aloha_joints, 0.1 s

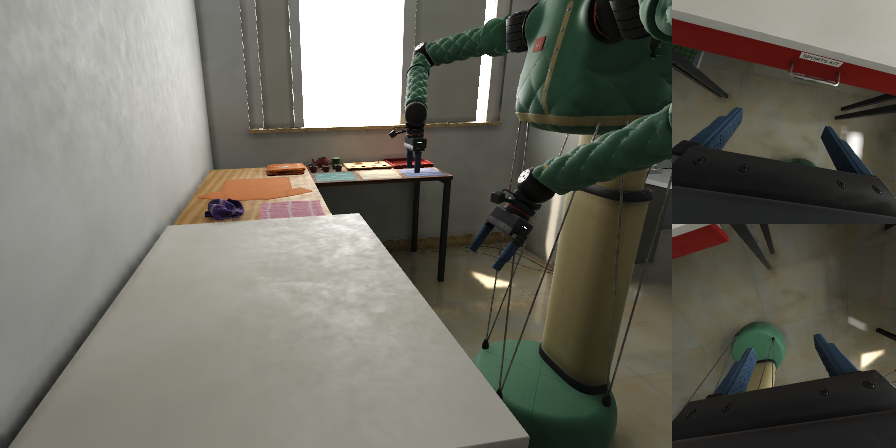R joints 84 74 -124 136 57 -65 70, 431 -349 984, 0 -1 -100, 0 -100 1, 80. L joints 56 68 -115 132 0 -61 99, 464 315 883, 54 -1 -84, -1 -100 0, 110. Torso joints 916. Base. Camera 969 1187 1285, -14 -94 -32, -99 15 -2
[0.986, 1.190, -2.011, 2.296, -0.007, -1.066, 1.731, 1.00, 1.463, 1.291, -2.173, 2.377, 0.993, -1.133, 1.228, 0.73, 0.916, 0.000, 0.000, 0.000]

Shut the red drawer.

done
